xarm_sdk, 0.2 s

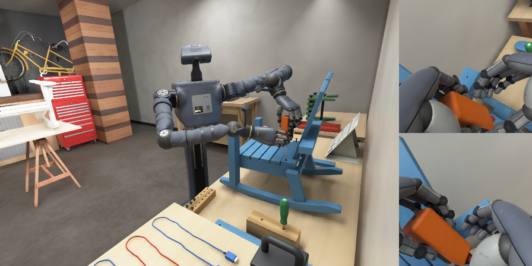R 556 218 370, -17 95 -27, 98 18 1, 51, tips 15 14 124, 21 79 126, 4 81 125, -12 81 121, -27 82 110. L 552 243 402, 0 2 -100, -100 -9 0, 36, tips 15 -21 124, 22 -71 125, 3 -72 125, -12 -73 122, -27 -69 109. Base. Camera 1236 -391 664, -91 29 -30, 33 94 -7
right.set_servo_cartesian([555.8, 217.8, 370.0, 178.9, -74.6, 101.6])
right.set_gripper_position(451)
right.move_thumb(15.2, 14.1, 124.4)
right.move_index(21.2, 79.4, 125.5)
right.move_middle(4.0, 80.6, 125.0)
right.move_ring(-12.4, 80.6, 121.4)
right.move_little(-27.3, 82.4, 109.6)
left.set_servo_cartesian([552.1, 243.4, 401.6, -179.7, 1.0, -84.7])
left.set_gripper_position(321)
left.move_thumb(15.3, -20.6, 124.4)
left.move_index(21.5, -71.4, 125.3)
left.move_middle(3.3, -72.4, 124.8)
left.move_ring(-12.3, -73.3, 121.6)
left.move_little(-27.0, -68.9, 109.3)
base.move(0.0, 0.0, 0.0)

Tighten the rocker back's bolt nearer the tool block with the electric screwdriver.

right.set_servo_cartesian([554.2, 230.5, 366.8, 178.8, -74.7, 101.7])
right.set_gripper_position(453)
right.move_thumb(15.4, 13.6, 124.4)
right.move_index(21.2, 79.5, 125.5)
right.move_middle(4.0, 80.4, 124.9)
right.move_ring(-12.5, 81.0, 121.4)
right.move_little(-27.2, 82.3, 109.6)
left.set_servo_cartesian([552.5, 243.5, 400.4, -179.8, 1.0, -84.1])
left.set_gripper_position(184)
left.move_thumb(22.5, -50.7, 115.4)
left.move_index(20.8, -55.3, 121.2)
left.move_middle(3.4, -61.8, 121.6)
left.move_ring(-11.9, -70.0, 120.5)
left.move_little(-27.1, -68.7, 109.3)
